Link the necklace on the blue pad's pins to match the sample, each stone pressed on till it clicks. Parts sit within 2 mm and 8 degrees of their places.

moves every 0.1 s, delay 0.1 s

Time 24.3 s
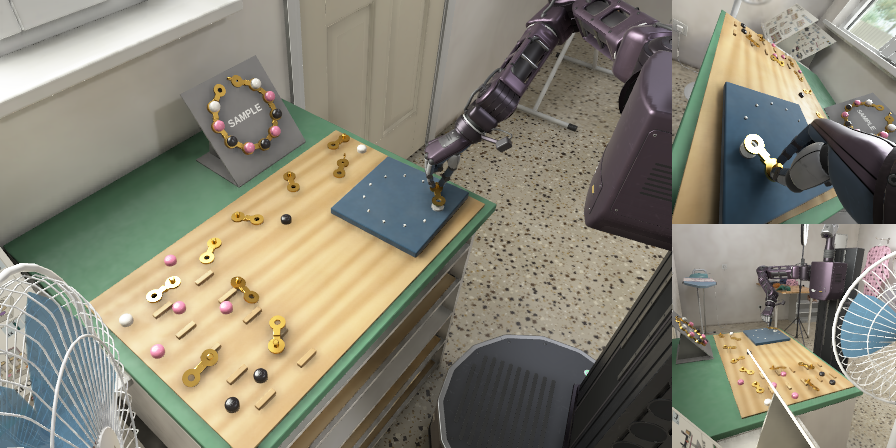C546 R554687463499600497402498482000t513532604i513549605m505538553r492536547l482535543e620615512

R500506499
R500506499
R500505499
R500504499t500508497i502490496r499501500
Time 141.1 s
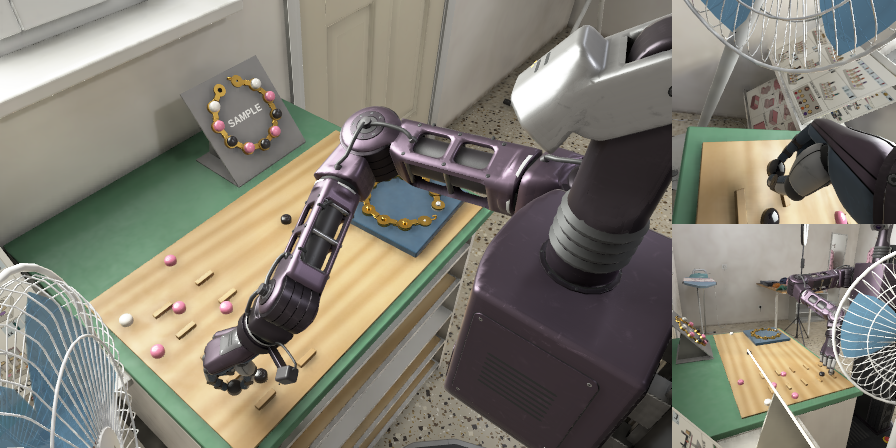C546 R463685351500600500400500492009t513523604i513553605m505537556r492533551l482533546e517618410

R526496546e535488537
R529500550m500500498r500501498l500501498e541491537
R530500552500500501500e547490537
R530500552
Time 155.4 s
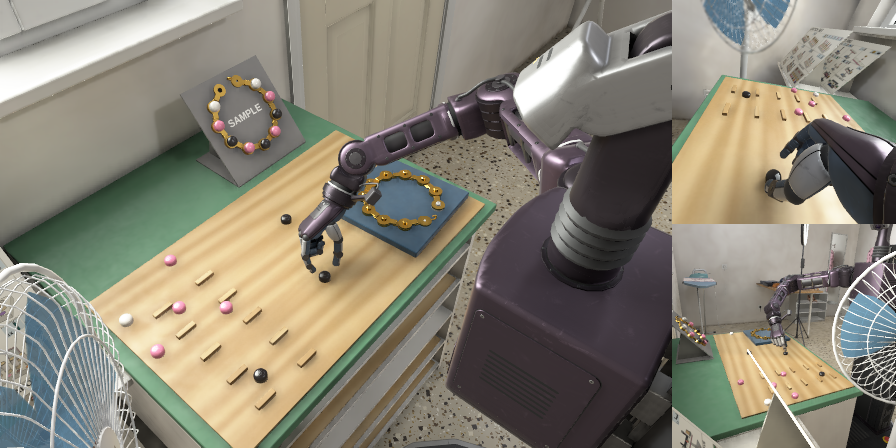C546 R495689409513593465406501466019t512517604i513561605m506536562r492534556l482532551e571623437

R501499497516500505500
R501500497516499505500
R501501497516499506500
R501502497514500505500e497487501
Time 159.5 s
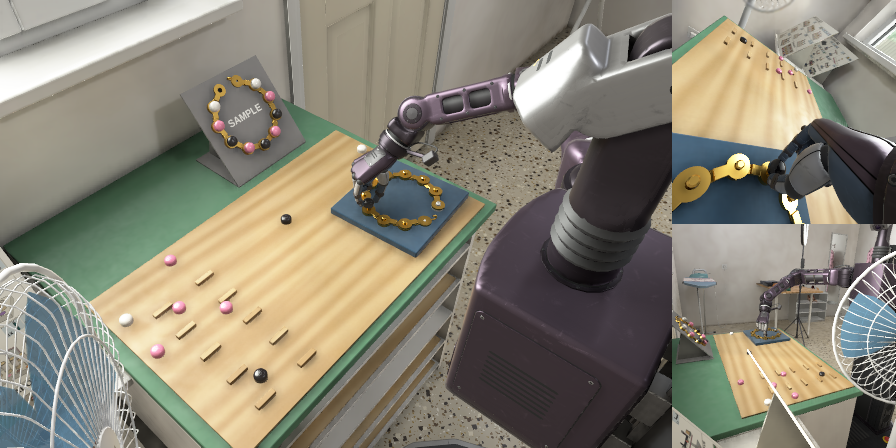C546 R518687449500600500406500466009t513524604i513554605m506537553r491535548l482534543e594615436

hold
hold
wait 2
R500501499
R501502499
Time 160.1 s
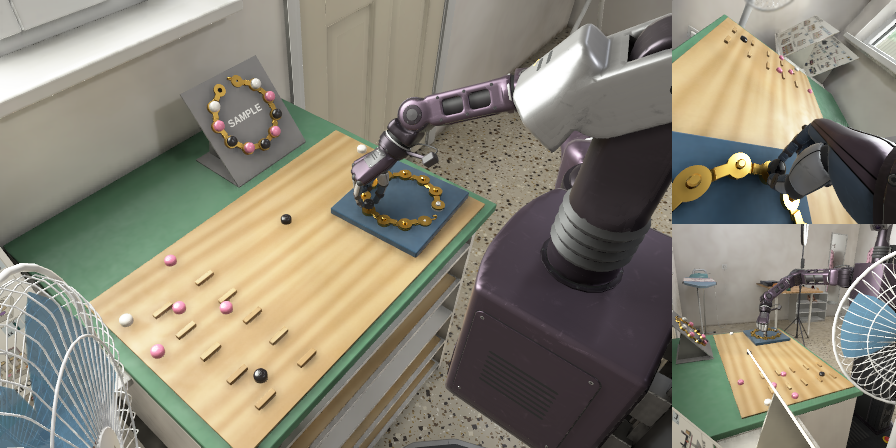C546 R518687449500600500406500466009t513524604i513554605m506537553r491535548l482534543e594615436

R501503499
R500504499
R500505499
R499505499
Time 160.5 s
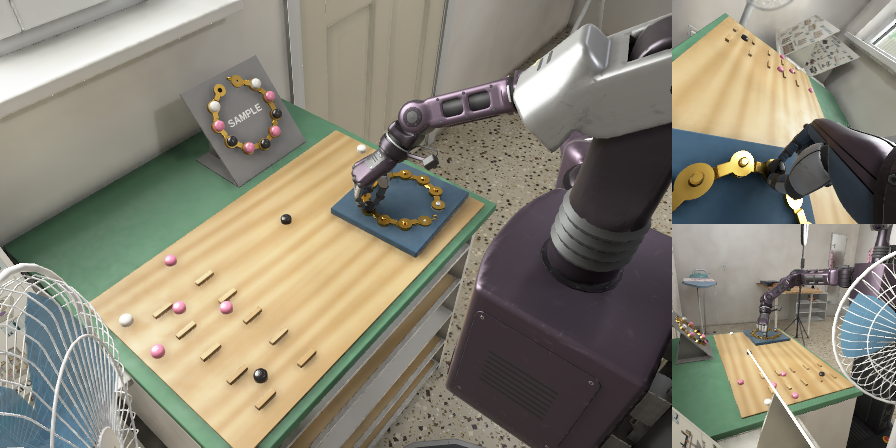C546 R518689449500600500406500466009t513524604i513554605m506537553r491535548l482534543e593616436

R500505499
R500504499
hold
hold
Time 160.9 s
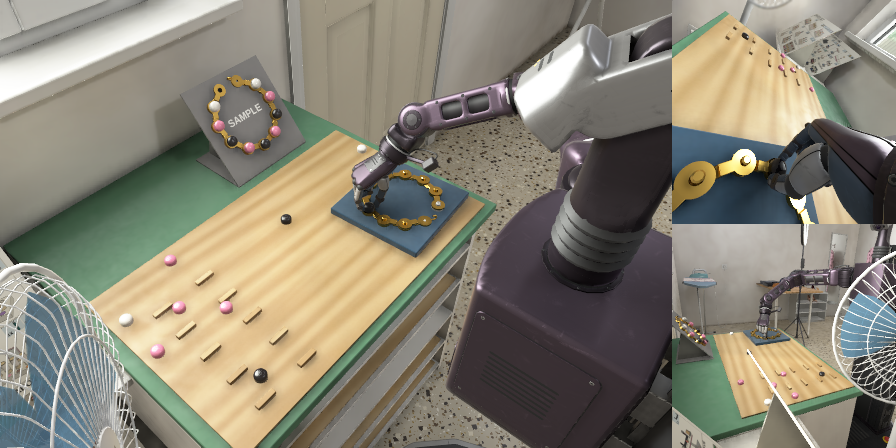C546 R518690449500600500406500466009t513524604i513554605m506537553r491535548l482534543e593616436

Rt501509498i501492498r500501499l500501500
R500500499t500503499i500497499r500501500l500501500
R500496499t500499500i500501500r500499500l500499500
R499491498t500497500i500503500r500499500l500499500
R498486495t500495500i500505500
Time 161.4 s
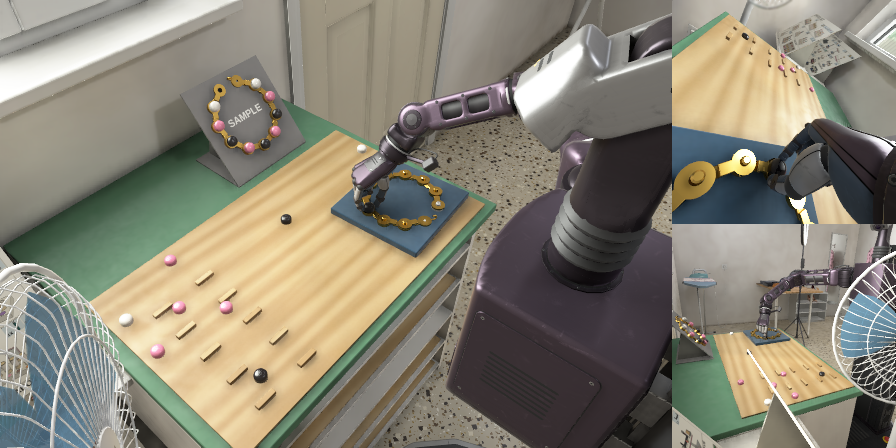C546 R518690449500600500406500466011t513523604i512555605m506537553r491535548l482535543e593616436

R495485490t500494500i500506500m500499504r500500503l500500501
R490490480t500496500m500499506l501499504e498491501
R484496469i500502500m499499506r500501504l501499504
R478499458m499500505r500500504
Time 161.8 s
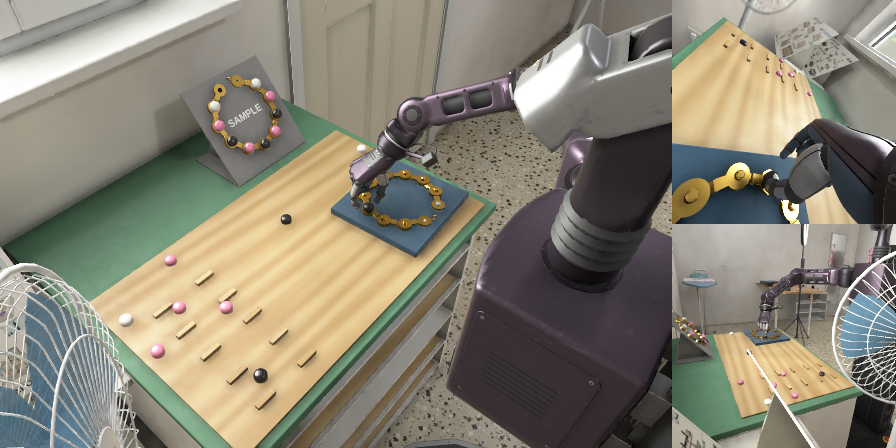C546 R516685446500600500406500466019t512517604i512561605m506536557r492534550l482534545e594614436

R475500451r500499504
R473499447l500500501
R472500446500500500500r500500502l500500501e467490505
R472500446l500500501
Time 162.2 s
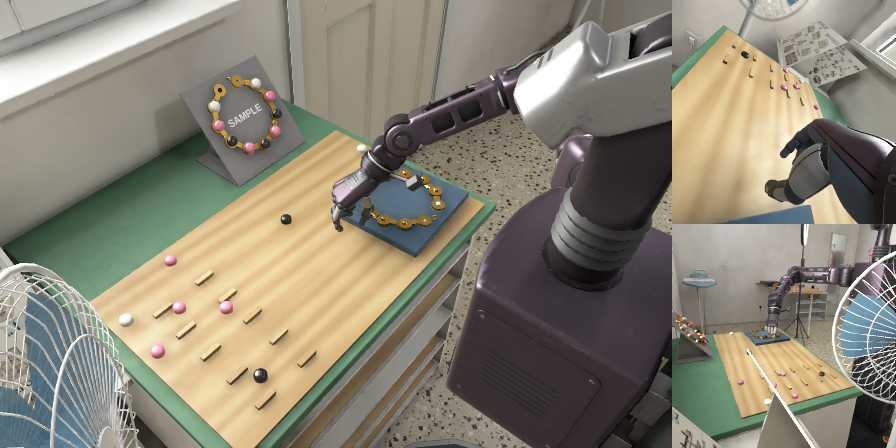C546 R506685426500600500406500466020t512517604i513562605m505536562r492533555l482533548e583610438

R472500446l500500501
R473499446l500500501
R473500446l500500501
R473500447m500500501
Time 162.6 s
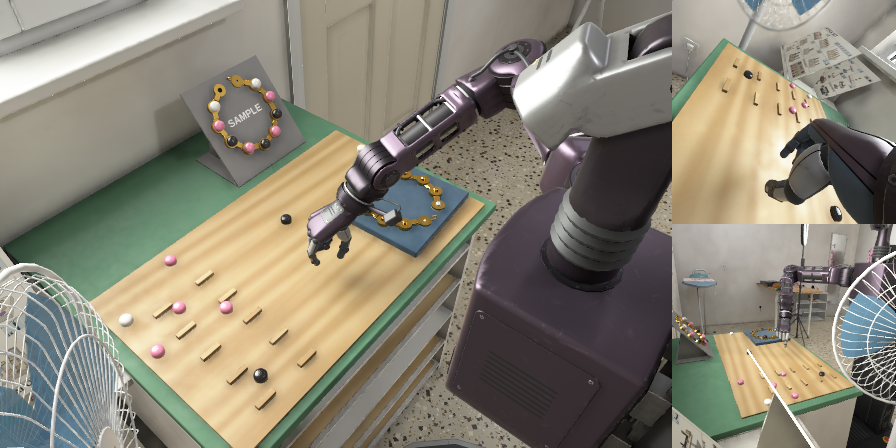C546 R496685407501600500406501466020t512517604i513562605m505536562r492534555l482533549e572611438

R472500446500500500500
R472500446
R473500446e453516484
R473500447e452514480
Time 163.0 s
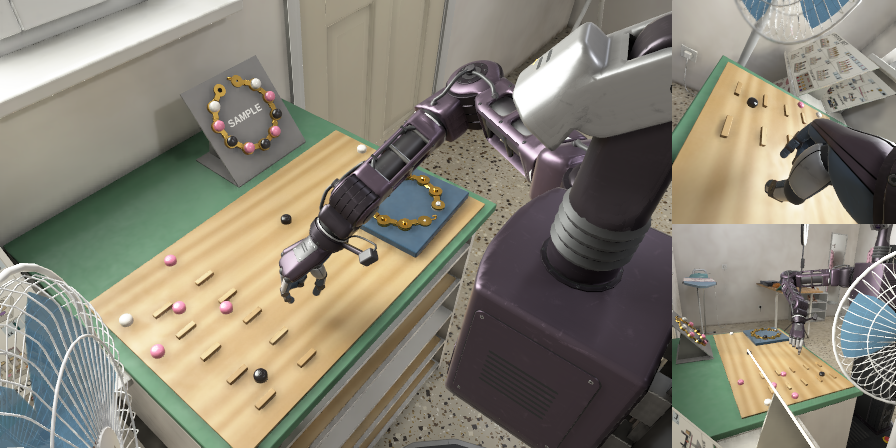C546 R485685386501600501406501466020t512517604i513562605m505536562r492534556l482533550e555618435

R473501448e453514476
R475504451e457515474
R479506457
R485509469
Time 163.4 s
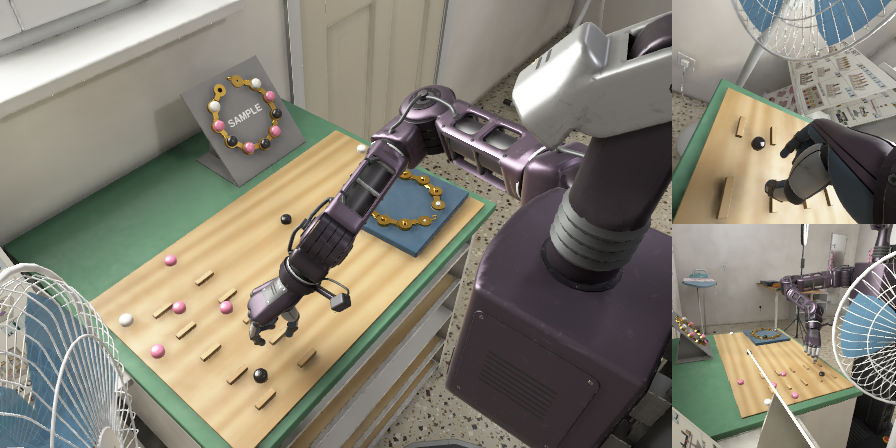C546 R475686366501600500406501466020t512517604i513562605m505536562r492534556l482533550e537624426

R491511480
R496511490
R499510497
R500507499
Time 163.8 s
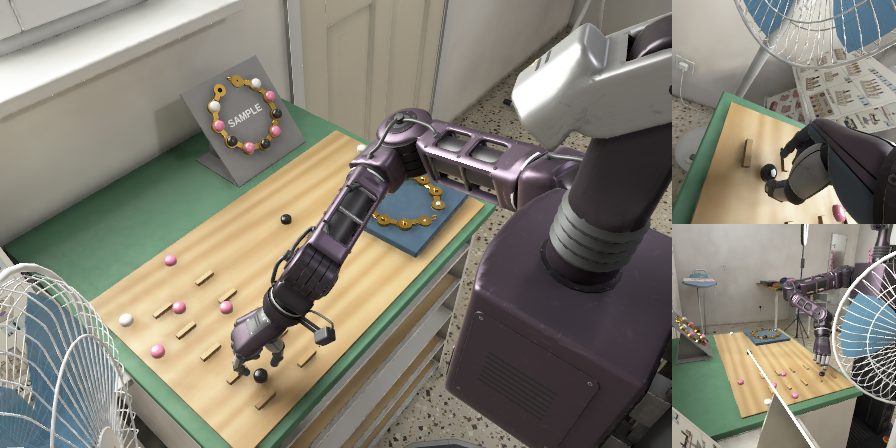C546 R471690357501600500406501466020t512517604i513562605m505536562r492534556l482533550e530629419

R500504500
R500502499
hold
hold
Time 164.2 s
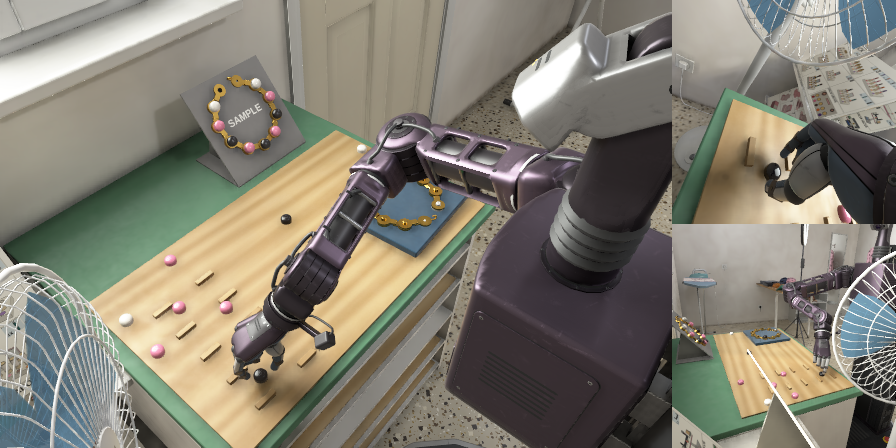C546 R471692357501600500406501466020t512517604i513562605m505536562r492534556l482533550e530631419

hold
R499502501
R499505502500500501500t500501500i500499500
R499508502t501506499i501495499m500501499r500500499l501500500
R500509500t500505500i500495500m500501500r500499500
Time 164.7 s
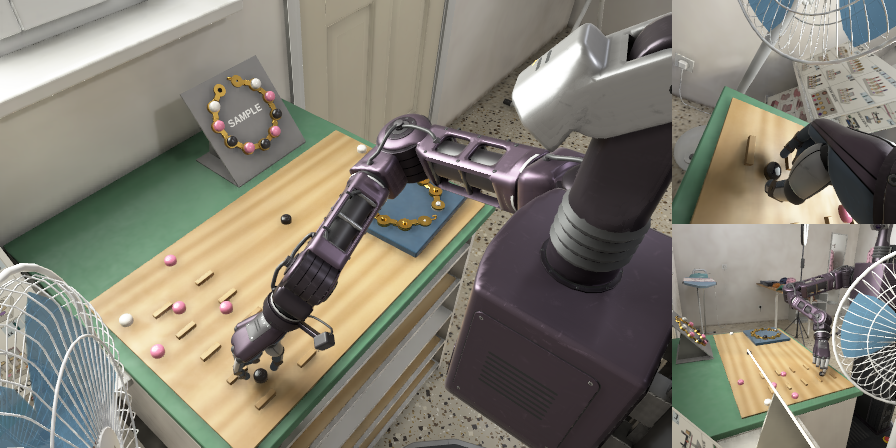C546 R470693358500600500406500466019t512517604i513562605m505536562r492534556l482533550e530631419

R500507499r500500501
Rt500503500i500497500m500500501r500500501
Rt500503500i500496500
Rt500504500i500495500
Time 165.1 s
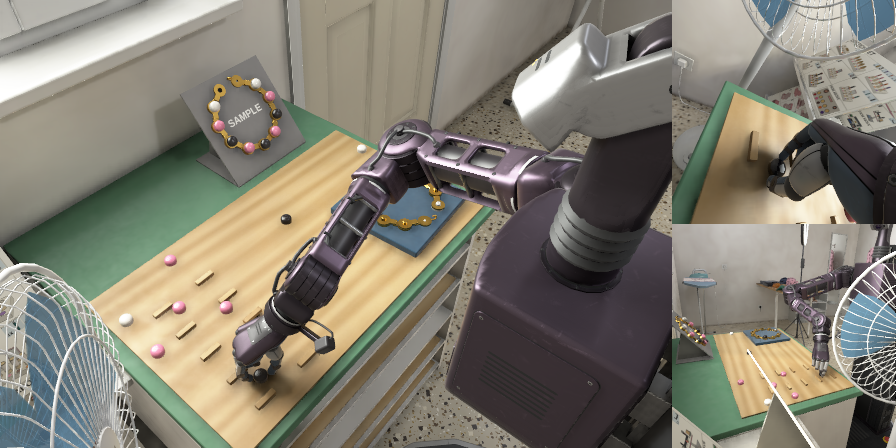C546 R470696358500600500406500466011t513523604i513557605m505537562r492534556l482533550e531633419

Rt500499500i500499500r500500499
Rt501504499i501495498m500500499
Rt501509497i501491497m500500497r500500497l500500498
Rt501512497i501490497
R500499500m500500497r500500497
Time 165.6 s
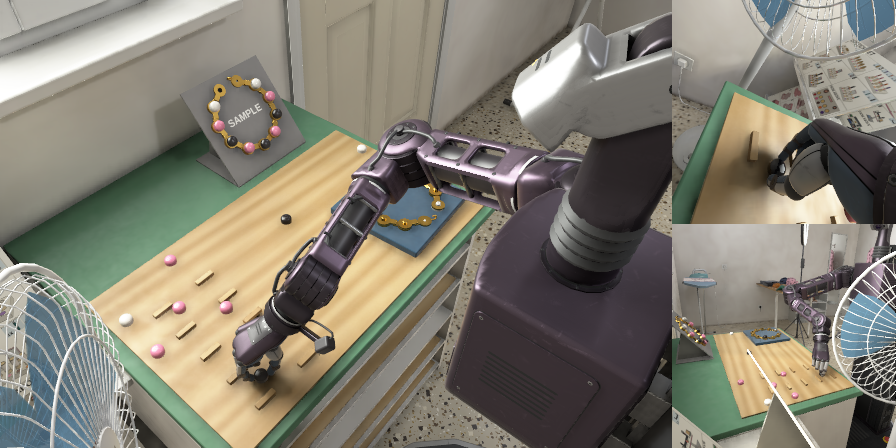C546 R470696358500600500406500466010t513523604i513555605m505537561r492534555l482533549e531633419

R500494500i501490497m500500497l501500498
R500487500r500500498
R502477503m500500497r500500498l501500498
R505471508e504475511
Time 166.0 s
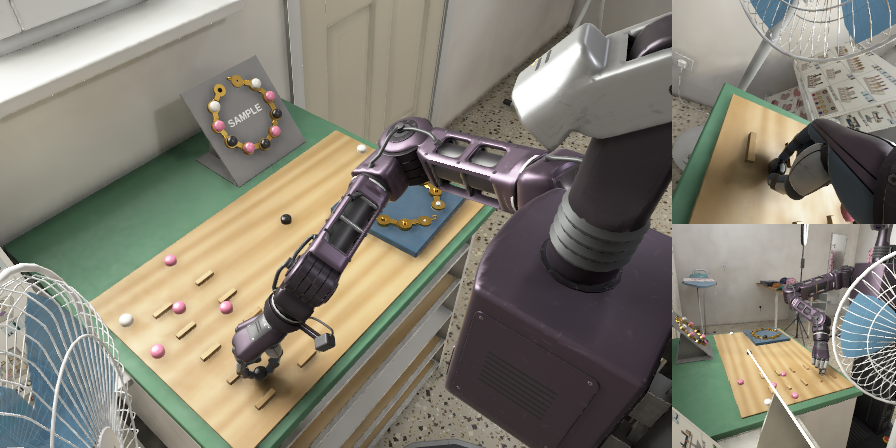C546 R470693358500600500406500466009t513524604i513555605m505537557r492533552l483533547e531632419

R511476518m500500498r500500498l500500498
R518485529m500500498r500500498
R524494540499499499500
R528498546499498499500
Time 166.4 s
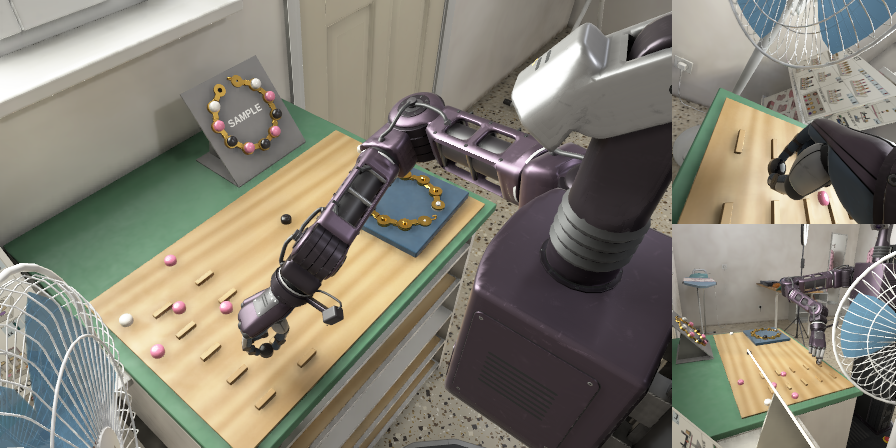C546 R474685365499600500406500466009t513524604i513554605m505537555r492533549l482533544e536624425

R530500549500498500500m500501499r500501499l500501499
R530500549500498500500e548482519
R530500550e546477515
R530500550500499499500e544477511
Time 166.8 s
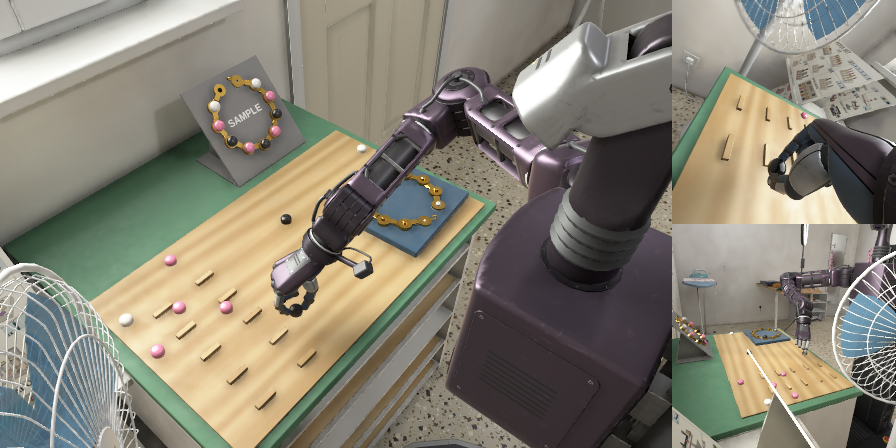C546 R485684384499600500407499464009t513524604i513554605m505538553r492534548l482534543e555618435

R530500550501498499500t500511497r499501499l500501499
R530500550
R529500550500498500500e542491502
R529500550e542499500
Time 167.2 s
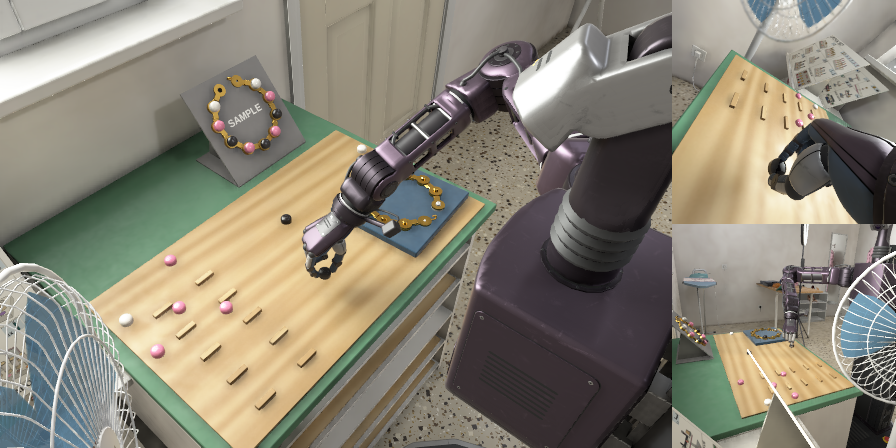C546 R499684407500600500408500462009t512524604i513554605m505538553r491535547l482535543e576609438

R530500550500498500500r500501500
R530500549
R530500549500498499500
R531500550500498499500
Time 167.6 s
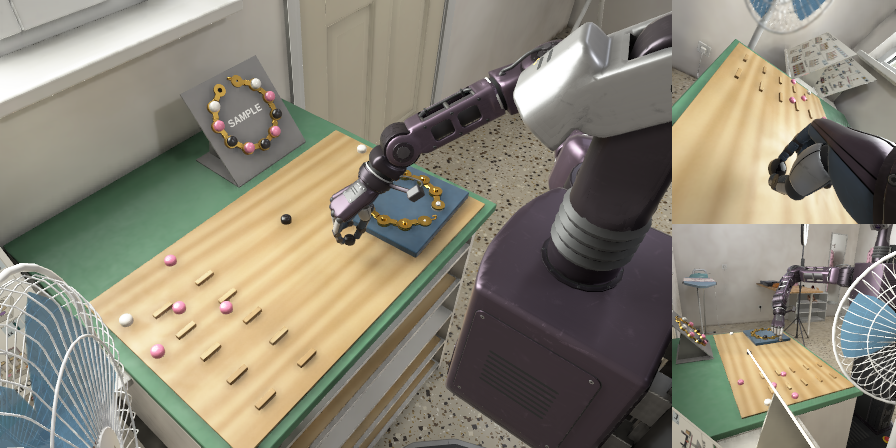C546 R510685427500600499408499460009t512524604i513554605m505538553r491536547l482535542e591612437

R530500550501498500500
R530500549501498500500
R529500549e507502498
R529500549500498499500
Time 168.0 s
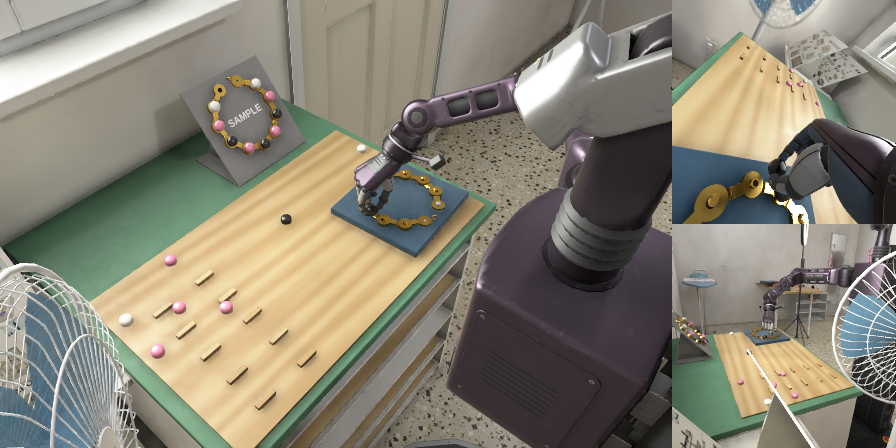C546 R522685447500600499409499458009t512524604i513554605m505538553r491536547l482535542e598614435

R529500550501498500500
R529501549501498500500
R527501545t503511497i502491498
R523502539500499499500
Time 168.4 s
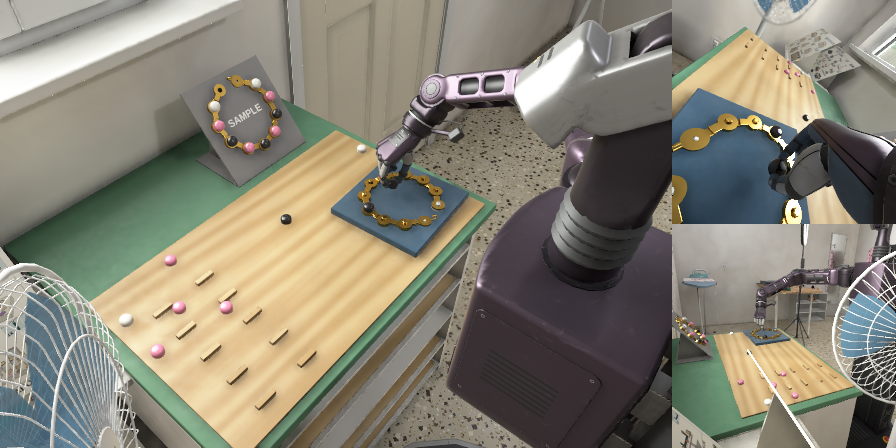C546 R534685466499600499410499456009t512524604i513554605m505538553r491536547l482535542e595617436

R517504528500499499500
R511505517
R505504508
R501503502
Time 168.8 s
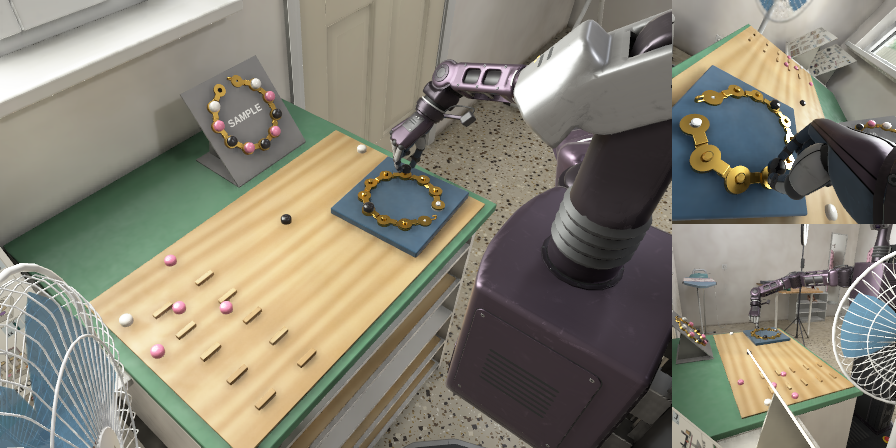C546 R540687477500600499411499455009t513525604i514555605m505538553r491536547l482535542e589620436

R500502499
hold
R500500499
R500500499
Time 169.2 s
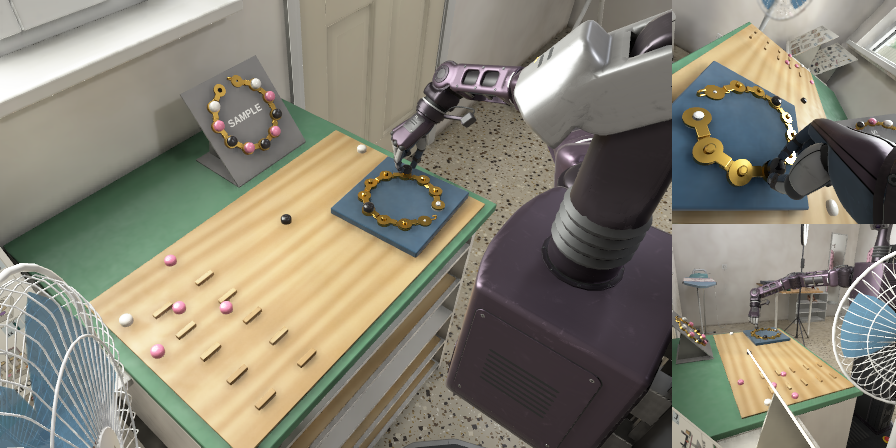C546 R540687477500600499411500455009t513525604i514555605m505538553r491536547l482535542e589620436

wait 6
R500499498
hold
hold
hold
R499499499
R498500500501500500500
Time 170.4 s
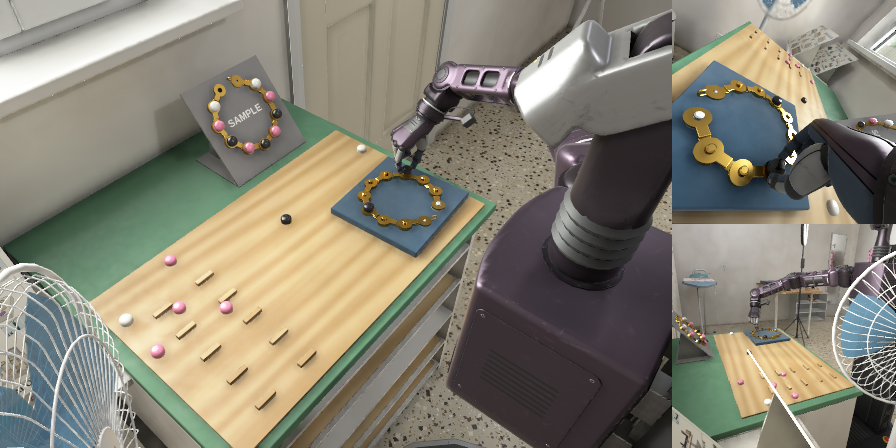C546 R540688477500600499411500455009t513525604i514555605m505538553r491536547l482535542e589620436

R498501500
R498503499
R499503499
R500504499
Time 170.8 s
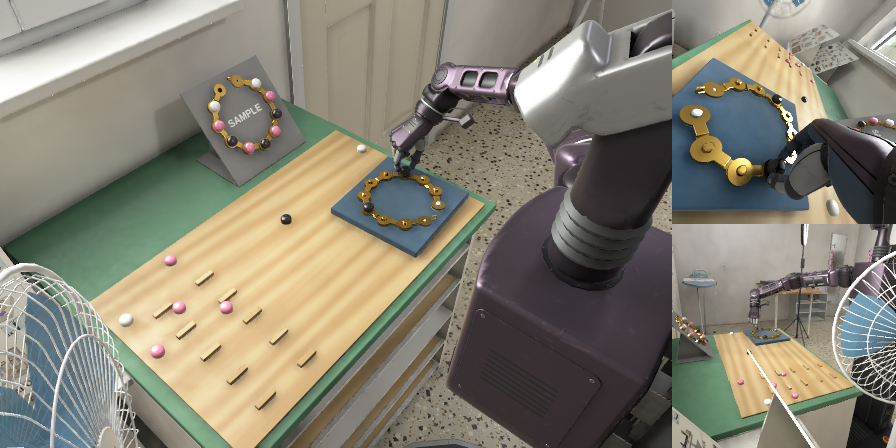C546 R539689477500600500411500455009t513525604i514555605m505538553r491536547l482535542e588621436

R500504499
R500504499
R500503499
hold
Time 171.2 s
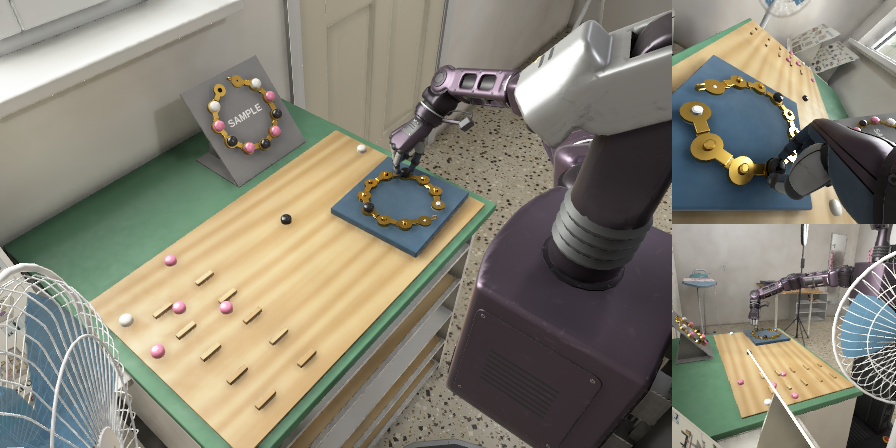C546 R539690477500600500411500455009t513525604i514555605m505538553r491536547l482535542e588622436

hold
R500502499t501505499i500495499
R500500499t500501500i500500501
R500496499t500498500i500502500e501495501
R500491498t500496500i500504500e504492501
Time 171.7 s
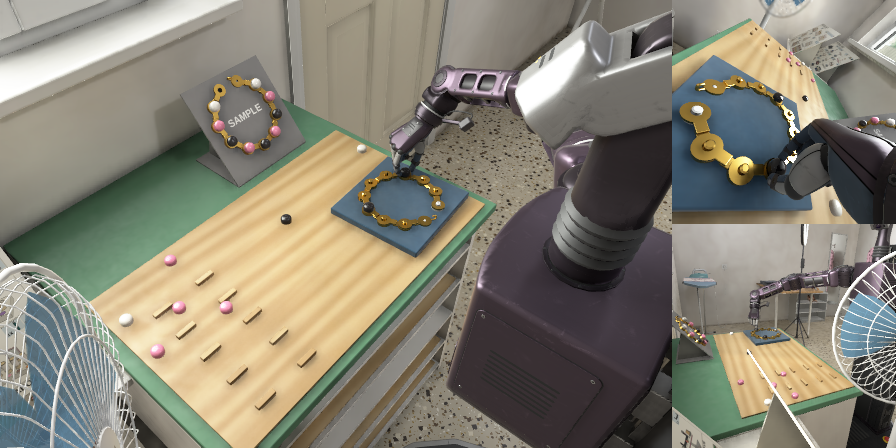C546 R539690477500600500411500455010t513524604i513555605m505538553r491536547l482535542e588622436

R497487496t500496500i500504500e506490500
R493486492t500496500i500503500m500499502r500500501l500500501
R485490484t500497500i500502500m500499505l500499503
R477495476m500499506r500499505l500498505
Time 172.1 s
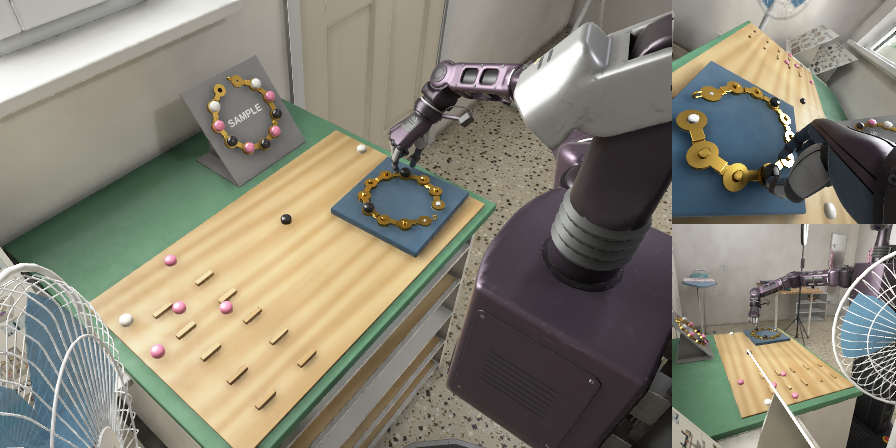C546 R538686476500600500411500455017t513520604i513560606m505537554r491536547l482535543e590618437

R468499467500499500500i499501500m500500505r500499503l500499503
R462499462t500499500m500500504
R459499459m500500503r500498503l501500501e493495502
R459499458e490494502
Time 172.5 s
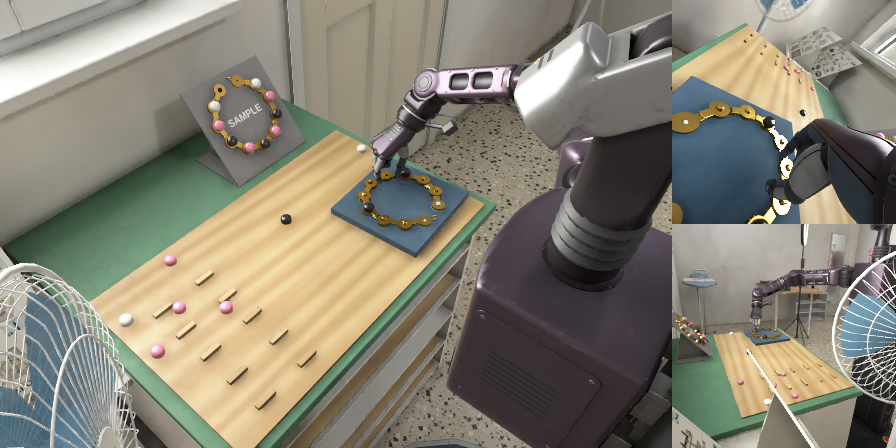C546 R525685463501600500411501454019t513518604i513561605m505536561r492535551l481533547e590616437

R459499458l500500501e484494503
R459499459r500500501l500500501e480497503
R459500459r500501501l500500501e475496503
R459500458l500500501e473495502
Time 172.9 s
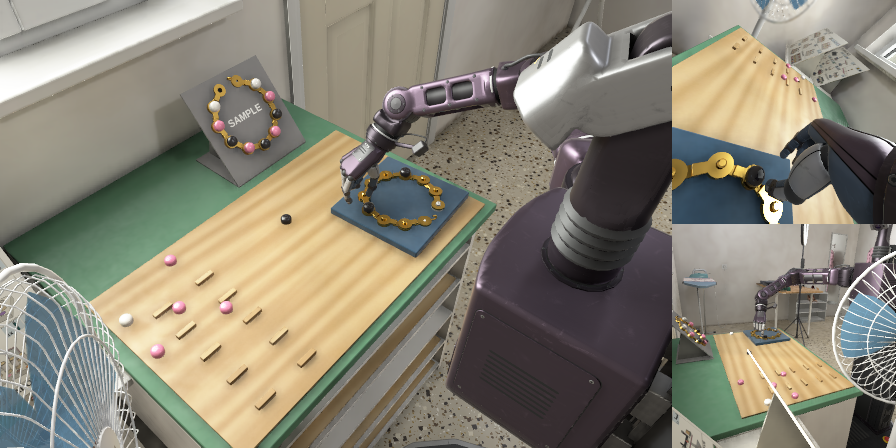C546 R511685449501600500411501454019t513517604i512561605m505536562r492533554l482533548e585614438

R459499458r500501501l500500501e470493501
R459499458e464494500
R459500458e460492498
R459499458l501500501
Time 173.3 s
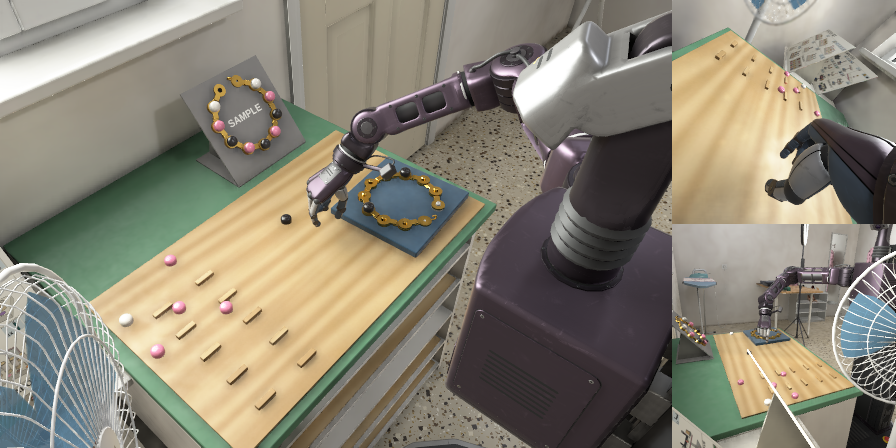C546 R493685431501600500411501454019t513517604i512561605m505536562r492534555l482533549e568611438

R460499458
R460499458
R459499459e451490485
R459499459
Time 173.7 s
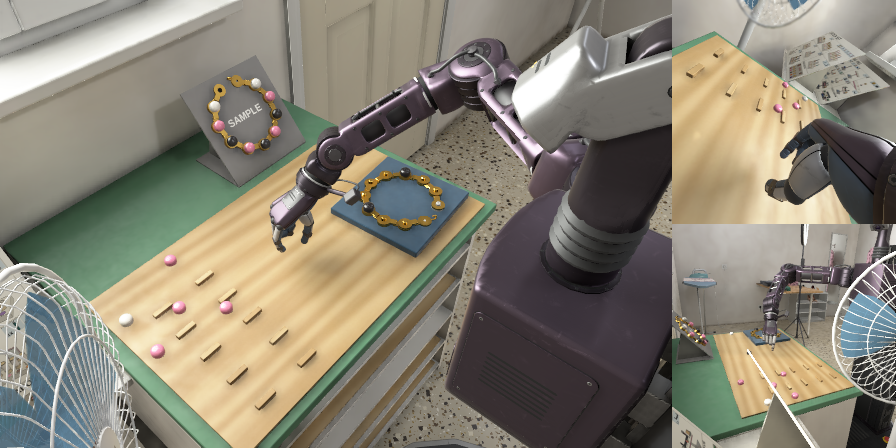C546 R477685415501600500411501454019t513517604i512561605m505536562r492534555l482533550e551607434

R459500458
R460502459
R463504462
R468506467e466503476
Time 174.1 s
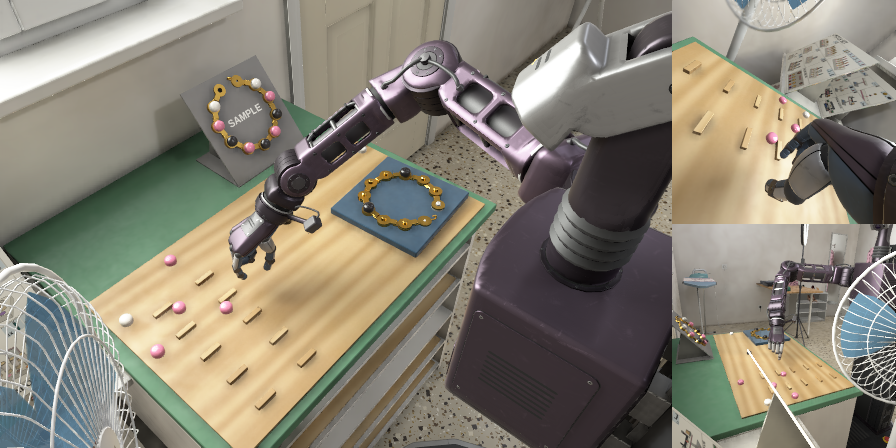C546 R463685401501600500411501454019t513517604i512561605m505536562r492534555l482533550e536606427

R477509476500499501500e475507481
R486510485e485510489
R493511493
R498509497e499512499
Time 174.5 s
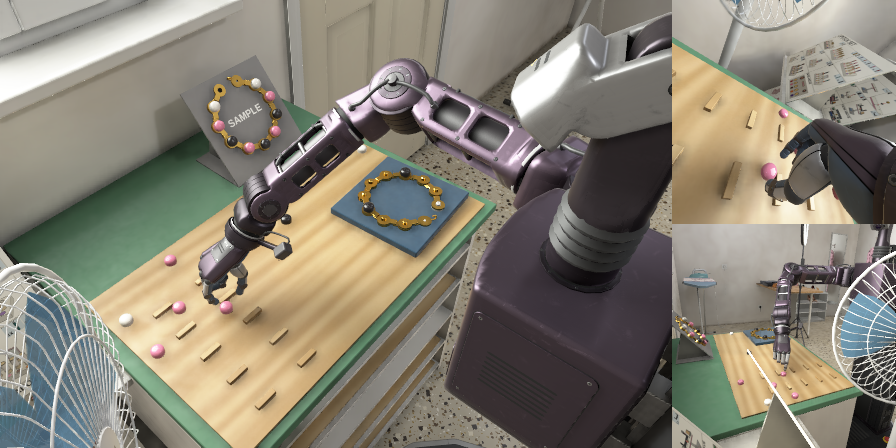C546 R453689391500600500411500453019t513517604i512561605m505536562r492534555l482533550e525610419

R500507499e500509500
R501504499e500504500
Re500501500
hold
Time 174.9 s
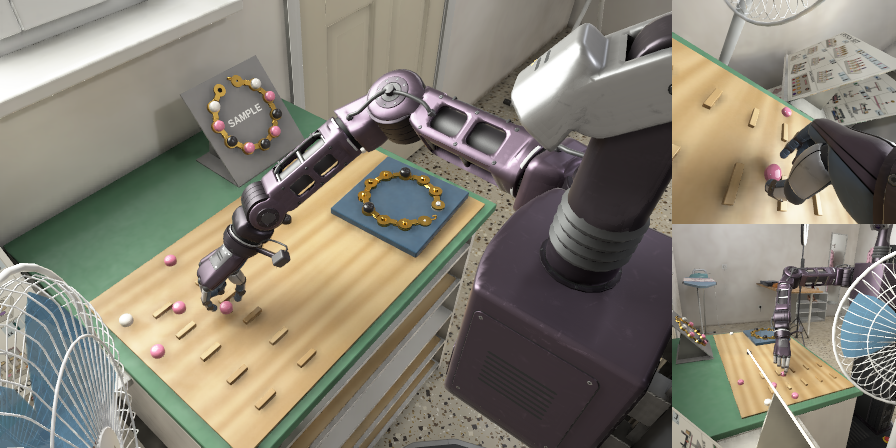C546 R452692391500600500411500453019t513517604i512561605m505536562r492534555l482533550e525612419

hold
hold
R499502501500501500500
R498506503i500499500
R498509503t501505499i501494499r500500499l500500499
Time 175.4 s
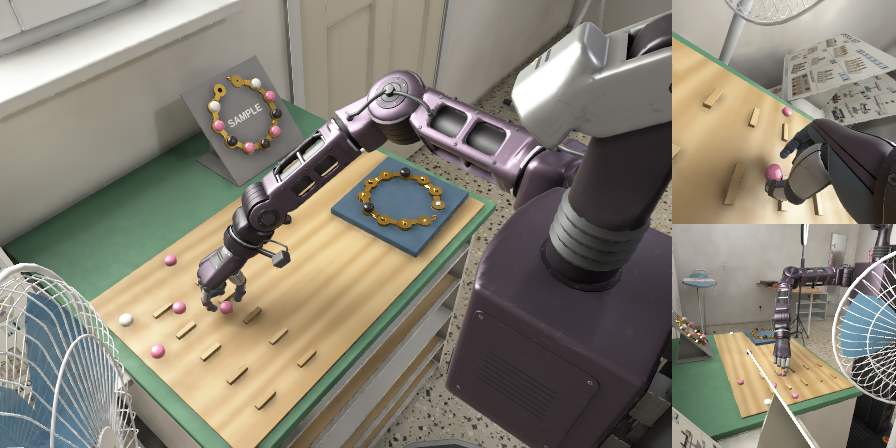C546 R452692391500600500411500454019t513517604i512561605m505536562r492534555l482533550e526613419

R499509501t500504500i500495500r500499500l500499500
R500505499i500496500r500500501
R500503498t500502501i500497501r500500501
Rt500503500i500495500
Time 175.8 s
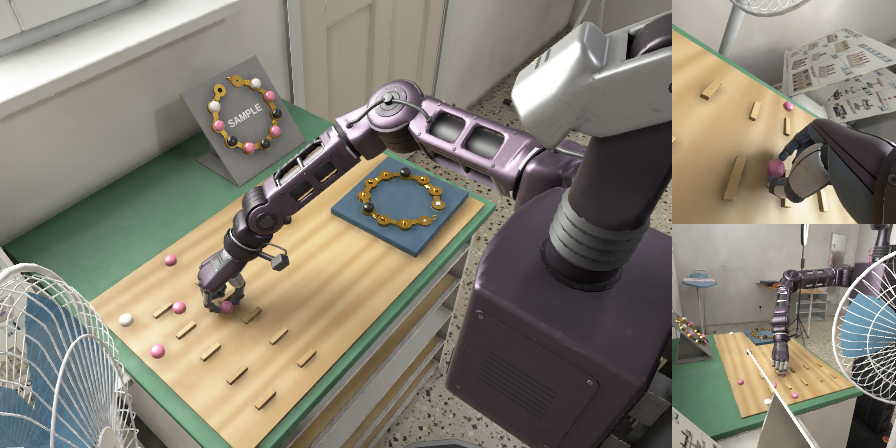C546 R452695392500600500411500454013t513521604i513557605m505536562r492533556l482533550e526616419

Rt500504500i500494500
Rt500501500i500497499
Rt500506499i501493498m500500499r500500499l500501499
Rt501510497i502488496m500500497r500500497l500500498
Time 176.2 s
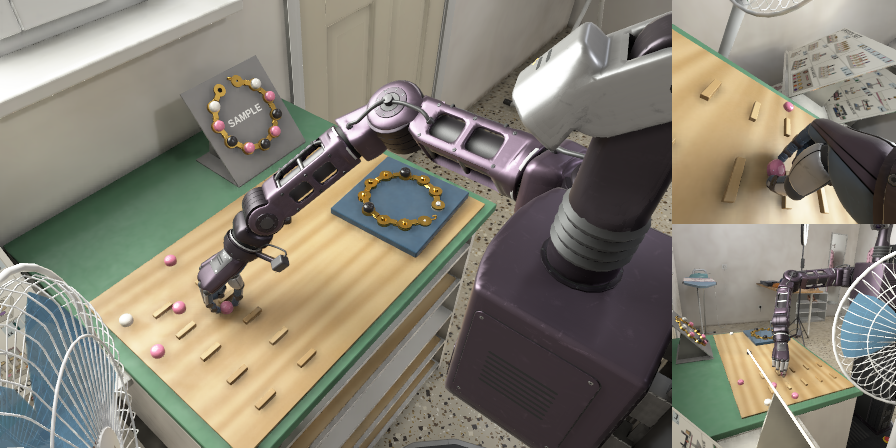C546 R452695391500600500411500454011t513522605i513555606m505536562r492534556l482532550e525616418

R501497499t501512497i502487496l501500498
R501491499m500500497r500500497l501500498
R502481501t501512497i502487496m500500497l501500498
R505472503501500500500r500500498l500500498
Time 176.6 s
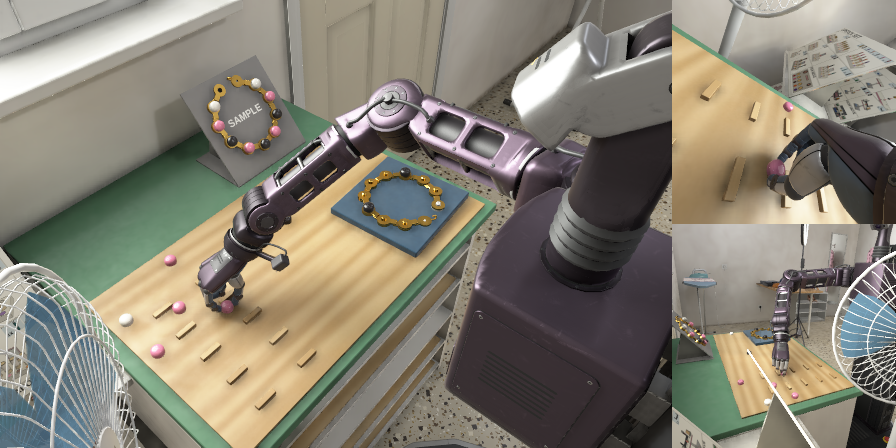C546 R452694392500600500411500454009t513523604i513553605m505537559r492534553l483533548e526615419

R513471509m500500497r500500498l500500498
R523480517
R532490525m500500498r500500498l500501498e533489522
R540496532i502489496m500500498r500500498e539495524
